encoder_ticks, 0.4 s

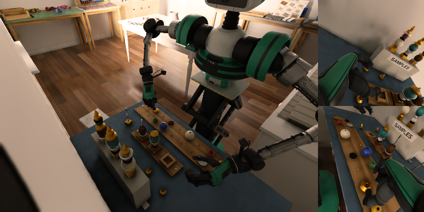R joints 37 86 -69 129 86 -26 -8, 315 -188 50, -16 22 -96, 72 69 4, 29, tips 16 16 107, 16 78 107, 6 43 74, -10 40 66, -21 39 60. L joints 2 72 -31 108 46 8 92, 485 229 115, 32 -89 -33, -94 -34 1, 64, tips 15 -7 125, 24 -86 126, 6 -86 125, -10 -40 66, -21 -39 60. Torso joints 294. Base. Camera 797 381 702, -50 -56 -66, -75 66 1
2473,3031,1260,3514,3021,1754,1959,29,16,16,107,16,78,107,6,43,74,-10,40,66,-21,39,60,2076,2868,1692,3282,2568,2140,3096,64,15,-7,125,24,-86,126,6,-86,125,-10,-40,66,-21,-39,60,294,0,0,2048

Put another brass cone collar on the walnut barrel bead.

2467,3022,1255,3505,3010,1761,1960,29,16,16,107,16,78,107,6,43,74,-10,40,65,-22,39,60,2075,2862,1691,3278,2567,2142,3094,64,15,-7,125,24,-86,126,6,-86,126,-10,-40,65,-21,-39,59,294,0,0,2048
